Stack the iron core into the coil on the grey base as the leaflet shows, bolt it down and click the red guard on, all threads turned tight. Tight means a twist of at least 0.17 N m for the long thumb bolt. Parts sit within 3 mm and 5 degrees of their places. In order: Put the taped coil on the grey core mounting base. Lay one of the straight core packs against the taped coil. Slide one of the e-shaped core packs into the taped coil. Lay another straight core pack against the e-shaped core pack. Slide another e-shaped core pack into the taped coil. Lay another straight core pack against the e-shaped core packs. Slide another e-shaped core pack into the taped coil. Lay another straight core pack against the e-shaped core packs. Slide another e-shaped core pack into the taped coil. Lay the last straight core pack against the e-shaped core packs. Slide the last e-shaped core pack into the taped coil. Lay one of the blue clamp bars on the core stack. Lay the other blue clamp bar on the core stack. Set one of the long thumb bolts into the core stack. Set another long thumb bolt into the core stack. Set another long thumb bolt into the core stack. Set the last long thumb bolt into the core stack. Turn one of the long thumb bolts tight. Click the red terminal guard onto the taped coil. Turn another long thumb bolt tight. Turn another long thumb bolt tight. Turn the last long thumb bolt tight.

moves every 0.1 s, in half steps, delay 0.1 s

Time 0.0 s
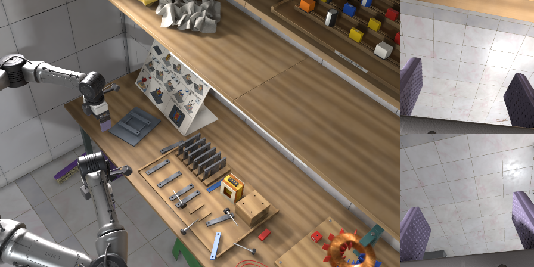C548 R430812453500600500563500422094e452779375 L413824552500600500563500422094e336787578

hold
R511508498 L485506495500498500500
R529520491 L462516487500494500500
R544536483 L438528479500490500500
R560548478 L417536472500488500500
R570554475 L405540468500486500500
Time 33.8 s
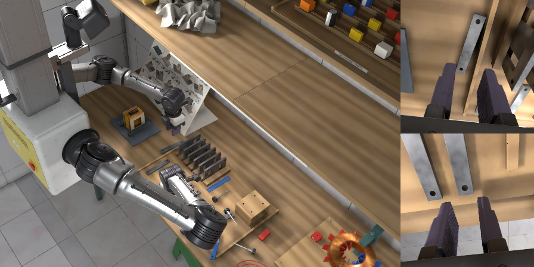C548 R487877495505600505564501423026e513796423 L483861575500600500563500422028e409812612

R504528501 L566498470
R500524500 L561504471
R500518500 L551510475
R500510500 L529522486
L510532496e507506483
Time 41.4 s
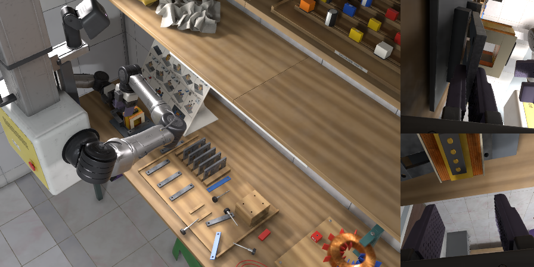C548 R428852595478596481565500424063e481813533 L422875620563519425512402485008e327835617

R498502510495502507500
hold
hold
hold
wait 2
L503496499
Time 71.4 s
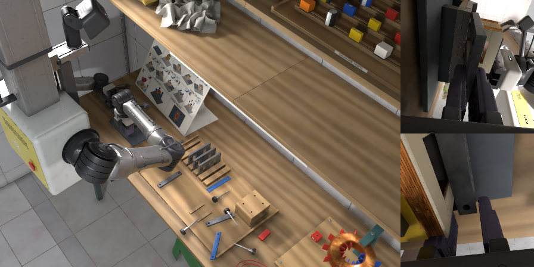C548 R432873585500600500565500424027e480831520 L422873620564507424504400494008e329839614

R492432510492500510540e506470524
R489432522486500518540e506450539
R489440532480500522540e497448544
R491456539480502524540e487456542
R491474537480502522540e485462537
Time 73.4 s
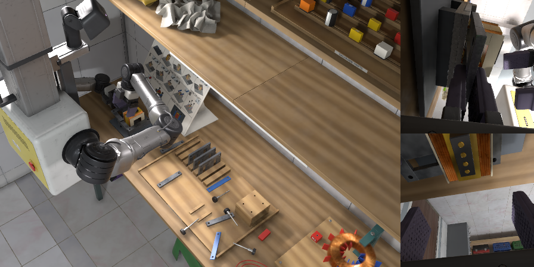C548 R428852596474594478564500424094e477816534 L424872619564507424504400494008e330840613

hold
L510498491e501496503
L519498480e504500500
L522498477
L520500478
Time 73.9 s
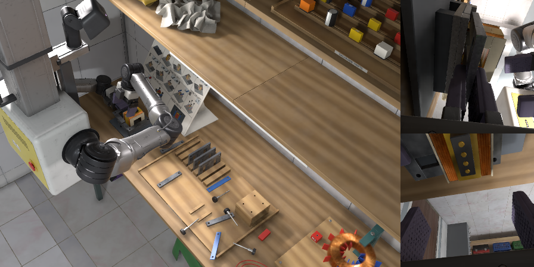C548 R428852596474594478564500423094e477816534 L426873616564507424504400494008e330840614

L516500483
L511502489500500500514
L506502496
L503500499
hold
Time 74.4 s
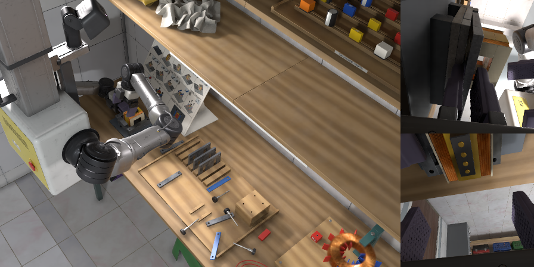C548 R428852596474594478564500424094e477816534 L430873612564507423504400494017e332841612

hold
hold
L497502501
L487500512
L478498522
L482492519
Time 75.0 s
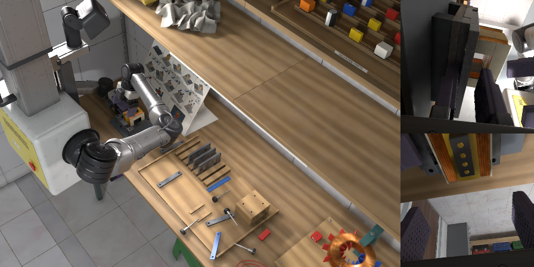C548 R428852596474594478564500423094e477816534 L428873614564507424504400494022e331841612

R500500500 L494486504
L506490490
L514496482
L516500483
L513500484
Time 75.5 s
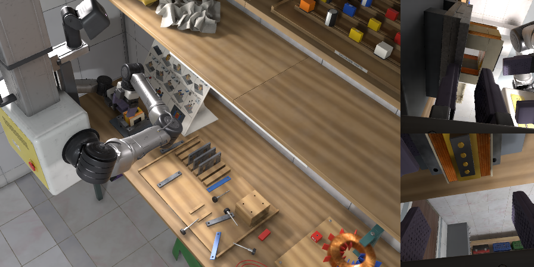C548 R428852596474594478564500424094e477816534 L428871613564507424504400494022e330840613

L509500489
L507500492
L504500495
hold
hold
R519502484501500498460 L488492513501500503500
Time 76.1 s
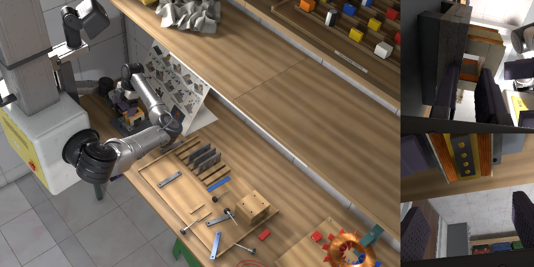C548 R428852597474594478564500424094e477816534 L430871611564507424504400494022e331841612

R541502469501500496460 L476480523504500506500
R562504454504500495460 L478464511514500512500
R574504446504500495500 L487452488523500518514
R581506438505500493460 L498442467526500521500e461438538
R582506436505500493460 L507440455528500522500
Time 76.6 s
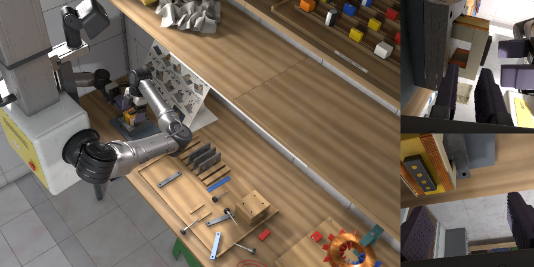C548 R440853587477595481564500423080e488818524 L426864612563521425513402484022e324834617

R584506437505500493460 L513446445530500523500
R583506438505500493467e557492424 L522456434530500523500
R584506437505500493500e554488420 L531472422527500524500
R584506435503500493500e548488418 L537488414527500524500
R582506436502500494500e542490418 L541504409528500522500
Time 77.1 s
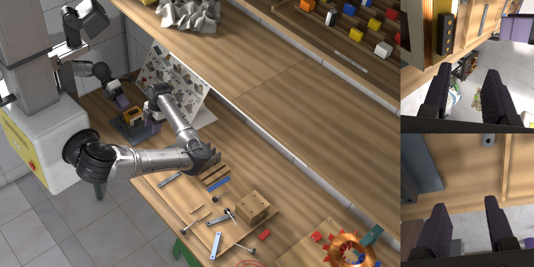C548 R463855570483598486564500423035e505817503 L431851596555553435534415459036e324821626

R581506438504500495500e538488416 L544514408528500522500
R584508437505500493500 L544522408525500523500
R584508437505502493500 L543526409526500521500
R582508436505502493500 L542530411526500521500
R581508438505500493500 L542530411526500521500
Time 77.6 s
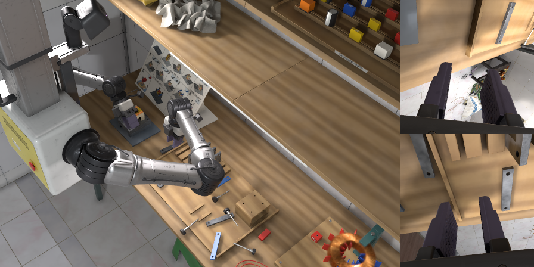C548 R486857553489599491564500423029e515814479 L442855571541577452549437440036e349828626

R583508438505500493500 L544532412524500520500
R584510437505500493500 L544532412524500520500
R582510436506500491500 L541532413526500521500
R581508438506500491500e505472424 L540532411526500521500
R578508441505500493500 L540532411526500521500
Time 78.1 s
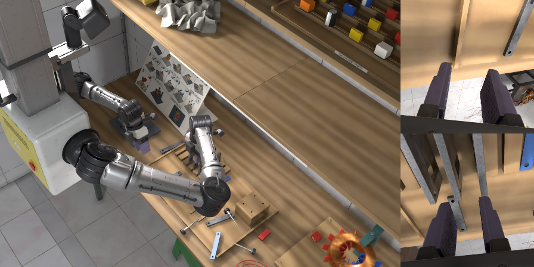C548 R508859536495600496564500423029e518809457 L454864547523593472559464428036e383836612

R571508447504500495500 L541530413524500520500
R554508457504500495500 L539528419522500520500
R537506472 L535528424523500518500
R519502486 L526522440518500514500
L518514460511500509500
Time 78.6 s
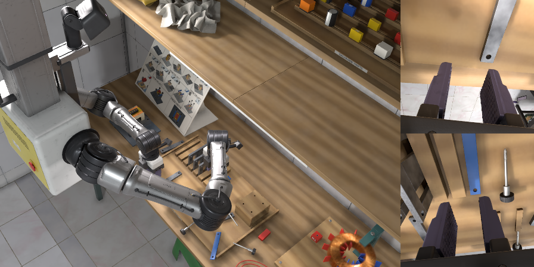C548 R525861523500600499564500423029e517804443 L465873524505600494564493423036e410837588

L509506482507500505500
hold
hold
hold
R496500522 L503516503e499498504
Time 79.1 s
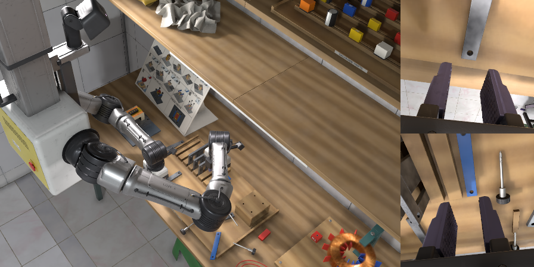C548 R526861523500600499564500423029e517804442 L468874518500600500564500423036e415836580

R488500545 L505530504
R483500564503500499500 L502534505500502500500
R481502570 L501530503
R482504566 L500524500
R487510555 L500518500
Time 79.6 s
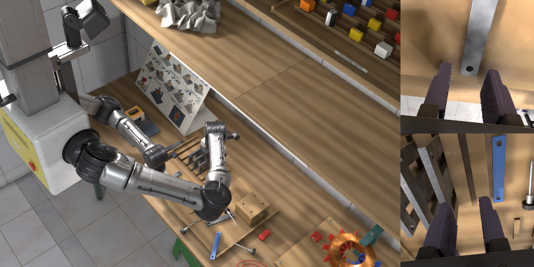C548 R522861537500600500564500423029e518807453 L468882519500600500563500423036e414837580

R493522534 L498510499
R498532510
R501530498
R499522497500500500500
R500512500 L502500501
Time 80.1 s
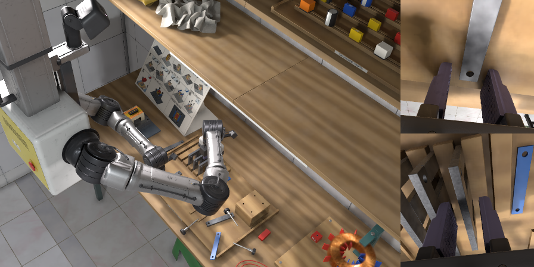C548 R521868542500600500564500423029e517811461 L468883519500600500563500422036e413838579

hold
R500500500
R500500500500500500471 L500500500500500500464
hold
hold
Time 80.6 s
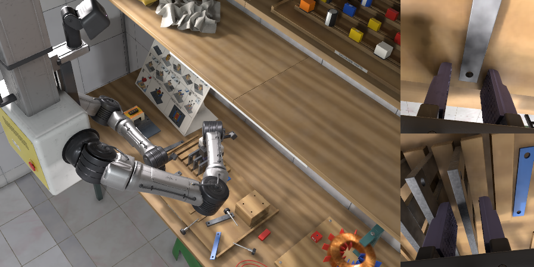C548 R521869542500600500564500423029e517812461 L468884519500600500563500423036e413838579

hold
hold
hold
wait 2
R500496500 L499496502
R500476500e507484499 L494480510
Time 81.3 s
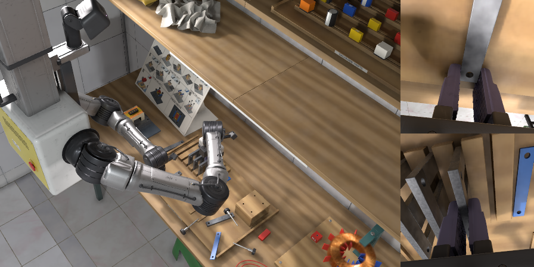C548 R521869542500600500564500423008e517812461 L468884519500600500563500423018e413838579

R500452500502500501500 L484462524
R500434496510500508500 L468454547
R493424491517500516500 L453454569
R484426491524500520500 L443460583e450486586
R477434497528500522500 L439464588e443482587
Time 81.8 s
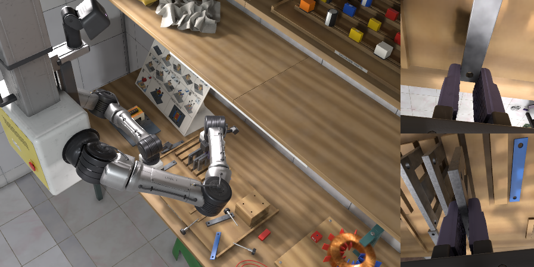C548 R520856541494600507564509423008e519807456 L461874528501600500563499423018e408837590

R467450508528500522500 L438466589e437484582
R455468521527500524500 L439468588e435478582
R444486531529500525500 L438470589e438454589
R440500536529500525500 L437470591e431448586
R434510540527500524500 L437472591499498502500e418456575
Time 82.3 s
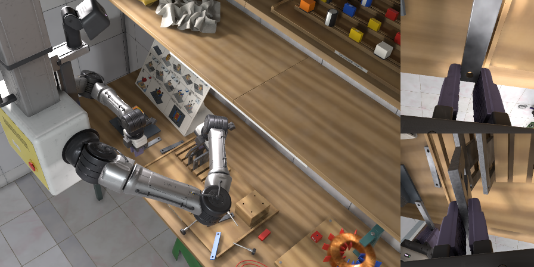C548 R509845545473591532558542430008e518807448 L444865552501600500563499422018e391829614

R431516543528500522500 L436474589e409462565
R430522545530500523500 L436476589e403460558
R430522545529500525500 L438478589
R430524545527500524500 L437482591
R431526543528500522500 L437488591
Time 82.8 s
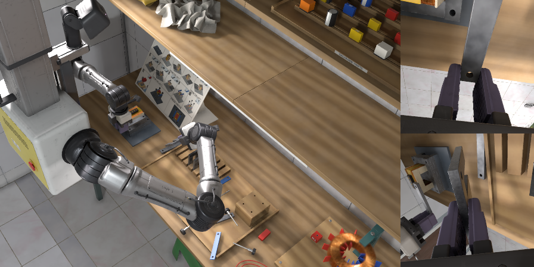C548 R490850556455572554546570445008e512818450 L427858576500600499564499423018e366818631

R431526543530500523500 L442500586
R431526543529500525500 L451512579
R433528544529500525500 L470524559
R435530545530500523500 L487530538
R440530543528500522500 L498520516503500499500
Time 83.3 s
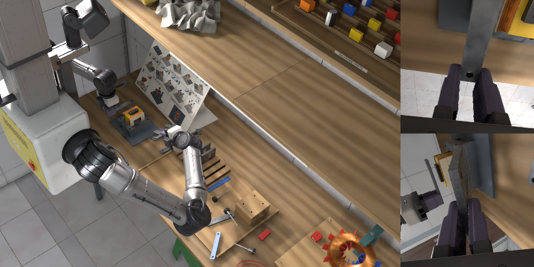C548 R471857568442544569528590466008e501835455 L413860598500600499564500423018e341809636

R442530542528500522500
R449530540524500520500
R460528536519500516500e438548531
R472522527513500510500e455532525
R483518521509500506500e468520521
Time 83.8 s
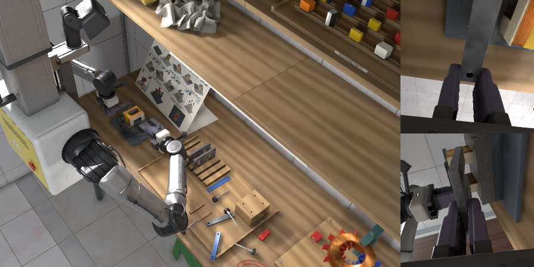C548 R457866579437515576510599488008e483852463 L412862600500600500564500423018e339810635

R486516518e479514520
R484514517e484510517
R489508511e491504511
Re497500503
hold
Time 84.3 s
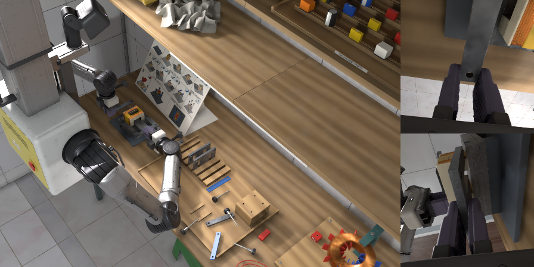C548 R452870584436511576508599492008e478856468 L412862600500600500564500423018e339810635

R500496500501500503500
hold
R499498502
L502502501
L514518502
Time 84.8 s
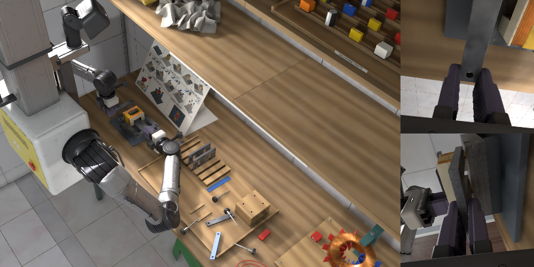C548 R452870584436511576507599492008e477856468 L413862600500600500564500423018e339810635

L527534502
L531540504
L527536502501498498500
L518526499
L508516497
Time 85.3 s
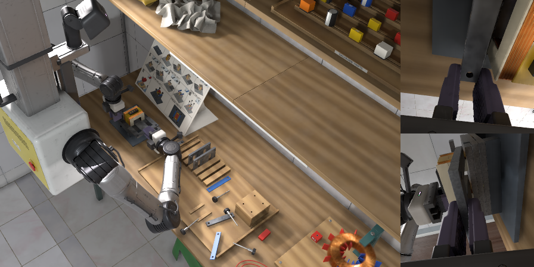C548 R453870584436511576507599492008e477856468 L419870600500600500564500423018e345814634

L503508497500502500500
L503506497500502500510
L503502499500502500509
hold
hold
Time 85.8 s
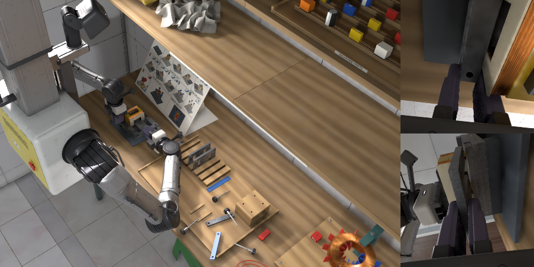C548 R452870584436511576507599492008e477856468 L420873600500600500564500423018e346816633

hold
hold
L500498500
L499480502
L499458502
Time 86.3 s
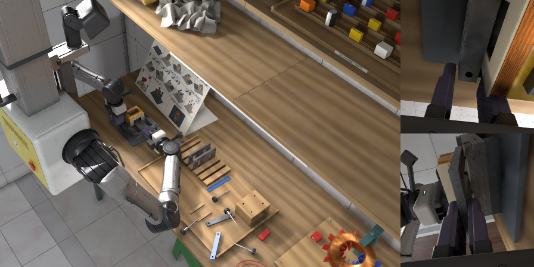C548 R452870584436511576507599492008e477856468 L420873599500600500564500423027e346816633

L503442497495500507500
L510440491488500513540
L525444486484500517540
L532454485482500523540
L535464484481500525540
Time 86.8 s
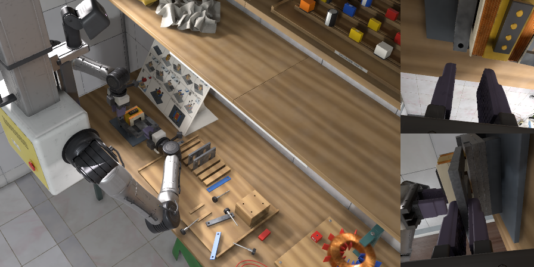C548 R452870584436511576507599492008e477856468 L423858597490599491564499423027e352812635

L533474483482498523540
L527482487484500517540
L518490492489500511540
L508496497496500505540
L503498499499500502533
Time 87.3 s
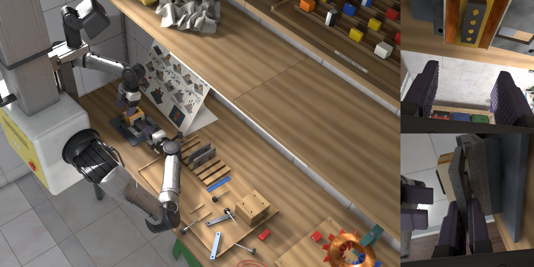C548 R453870584436511576507599492008e477856468 L430852594474594478564499423066e365811634

hold
hold
hold
hold
R500498504
R499498508
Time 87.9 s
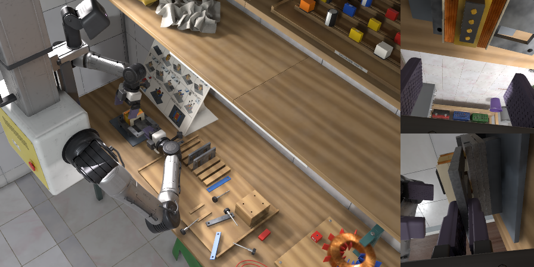C548 R452870584436511576507599492008e477856468 L430852594474594478564500423094e366811634

R496498509
R495498507
R495498507
R498498506
R499498504
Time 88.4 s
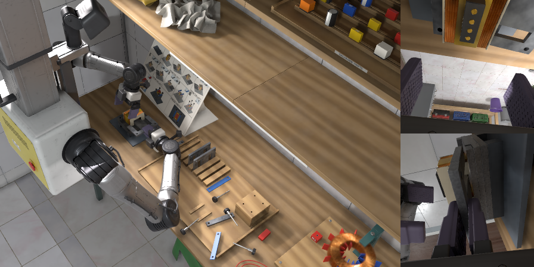C548 R451870586436511576507599492008e477856470 L430852594474594478564500423094e366811634

hold
hold
R491500511
R483500521
R479500526
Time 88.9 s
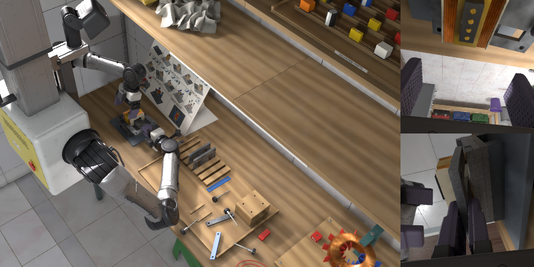C548 R450870588436511576507599492008e476856471 L430852594474594478564500423094e366811634

R482500523
R486500518
R490500513500500500520
R495500507
hold
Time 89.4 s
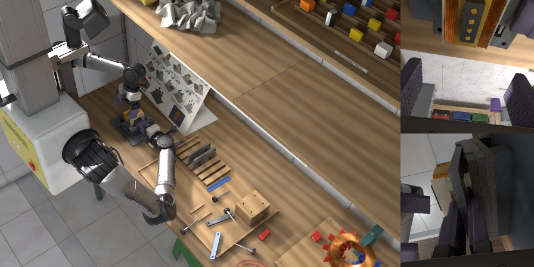C548 R446870593436511576507599492009e474857476 L430852594474594478564500423094e366811634

hold
R500500500
hold
R501500498
R510500485
R519498473
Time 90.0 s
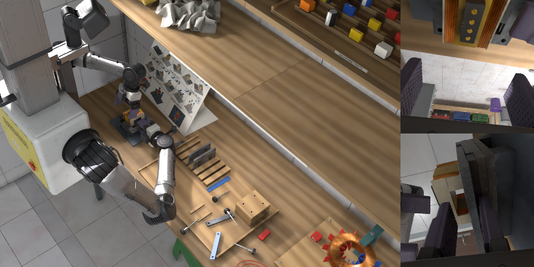C548 R446870593436510576507599492028e474857476 L430852594474594478564500423094e366811634

R515492478
R502486494
R491488511
R486494518
R486498518e501498518
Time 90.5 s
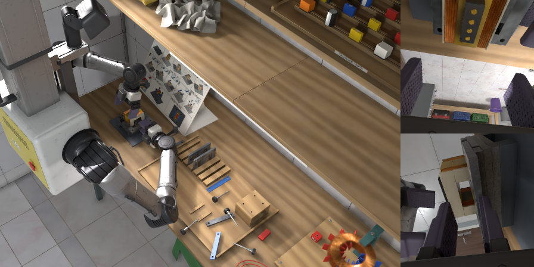C548 R447868590436511576507599492028e476856473 L430852594474594478564500423094e366811634

R487500516
R488502513
R489500511
hold
hold
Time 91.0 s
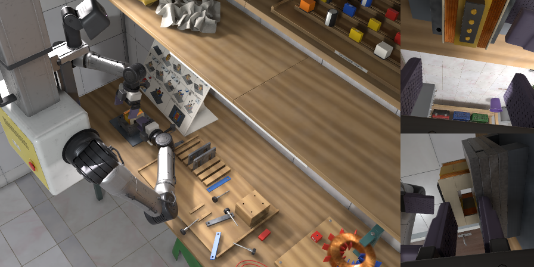C548 R445868594436511576507599492028e475856477 L430852594474594478564500423094e366812634

hold
R514496482501500498500 L489492511
R530492463500500494500 L481486520
R543492446498498484500 L481494520
R548494440496496473489 L484506517
R550494436494494465500 L492506510
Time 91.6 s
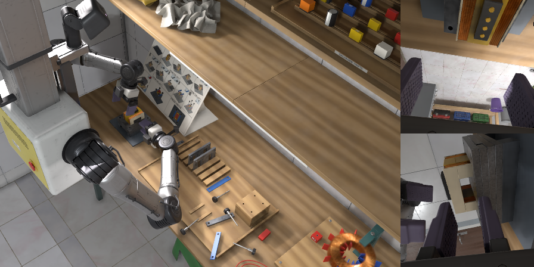C548 R450867587437515576513599491028e480854470 L427851597474594478564500423094e362810635

R550494434493492465500e565448444 L497502503
R553494433493492465500e561446445
R555496432493490463500e552448445
R554496431493488465500e545448447
R554496431493488465500
